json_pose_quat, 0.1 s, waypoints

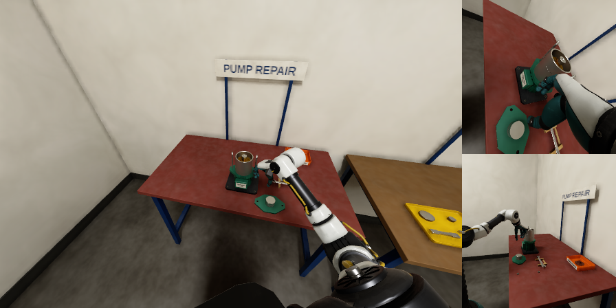R 487 -375 168, -1 -1 -100, 96 26 -1, 61, tips 15 10 124, 24 85 125, 6 86 125, -10 40 66, -21 39 59. Base. Camera 72 -38 733, 73 -30 -62, -38 -92 0
{"arm": {"position": [0.487, -0.375, 0.168], "rotation": [0.001, -0.606, -0.795, 0.004], "gripper": 0.061, "thumb": [0.015, 0.010, 0.124], "index": [0.024, 0.085, 0.125], "middle": [0.006, 0.086, 0.125], "ring": [-0.010, 0.040, 0.066], "little": [-0.021, 0.039, 0.059]}, "base": [0.000, 0.000, 0.000]}

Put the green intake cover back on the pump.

{"arm": {"position": [0.451, -0.406, 0.093], "rotation": [0.001, -0.556, -0.831, 0.004], "gripper": 0.063, "thumb": [0.015, 0.008, 0.124], "index": [0.023, 0.086, 0.125], "ring": [-0.010, 0.040, 0.067], "little": [-0.021, 0.039, 0.060]}, "base": [0.000, 0.000, -0.001]}
